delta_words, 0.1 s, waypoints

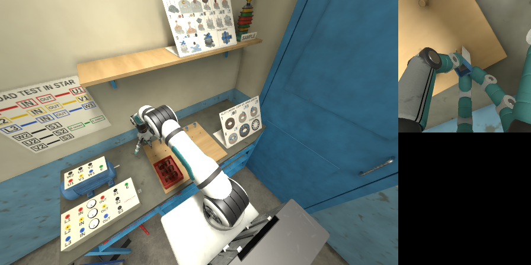R -377 813 609, 0 100 0, -56 0 83, 15, tips 0 -17 147, 109 -36 133, 8 13 147, -8 13 146, -109 -35 132. Base. Camera 885, 0 75 66, 100 0 0

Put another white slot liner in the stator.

R right 8 up 35 near 4 tipaway 0 close 15t500509495i493503506m496491496r502495497l506502505 B500500500
